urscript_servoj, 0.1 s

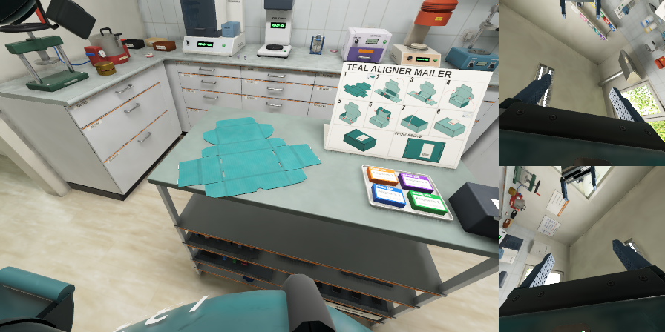R joints 93 76 -58 123 -3 18 -17, 378 -144 1410, 32 89 33, -78 5 62, 110. L joints 103 77 -69 123 11 16 -40, 382 149 1420, 34 -87 37, 87 13 -48, 110. Torso joints 404. Base. Head 13 42. Camera 110 18 1338, 72 16 -67, 22 -98 0
servoj([1.6177, 1.3300, -1.0099, 2.1535, -0.0543, 0.3214, -0.3000]) # right
rq_move(0) # right
servoj([1.7937, 1.3495, -1.1989, 2.1538, 0.1853, 0.2761, -0.6986]) # left
rq_move(0) # left
set_torso([0.404])
set_base([0.000, 0.000, 0.0000])
set_head([0.2218, 0.7400])

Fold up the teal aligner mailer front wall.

servoj([1.7093, 1.3422, -1.1162, 2.1581, 0.0760, 0.0582, -0.0673]) # right
servoj([1.7662, 1.3483, -1.1660, 2.1579, 0.3827, 0.0192, -0.5153]) # left
